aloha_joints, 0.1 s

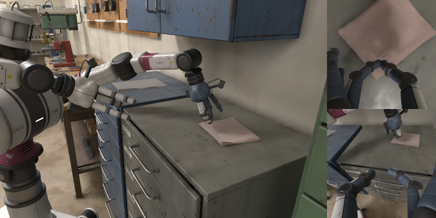R joints 163 37 49 120 -44 -13 89, 518 -3 1250, 47 75 -47, 85 -53 0, 24, tips 0 -22 145, 23 103 129, 0 20 147, -23 103 129. L joints 122 17 68 41 110 76 -77, 785 219 1132, 37 -4 -93, -14 -99 -2, 0, tips 0 5 144, 23 -89 139, 0 -6 147, -23 -87 140. Torso joints 185. Camera 875 -611 1489, -29 89 -36, 95 31 0
[2.125, 0.300, 1.180, 0.719, 1.920, 1.334, -1.336, 0.00, 0.000, 0.005, 0.144, 0.023, -0.089, 0.139, 0.000, -0.006, 0.147, -0.023, -0.087, 0.140, 2.838, 0.649, 0.848, 2.098, -0.769, -0.235, 1.558, 0.19, 0.000, -0.022, 0.145, 0.023, 0.103, 0.129, 0.000, 0.020, 0.147, -0.023, 0.103, 0.129, 0.185]

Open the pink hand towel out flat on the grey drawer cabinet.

[2.125, 0.311, 1.185, 0.721, 1.923, 1.333, -1.356, 0.00, 0.000, 0.005, 0.140, 0.023, -0.094, 0.137, 0.000, 0.003, 0.140, -0.023, -0.093, 0.137, 2.839, 0.648, 0.848, 2.097, -0.769, -0.235, 1.558, 0.20, 0.000, -0.022, 0.145, 0.023, 0.103, 0.128, 0.000, 0.021, 0.147, -0.023, 0.103, 0.128, 0.185]
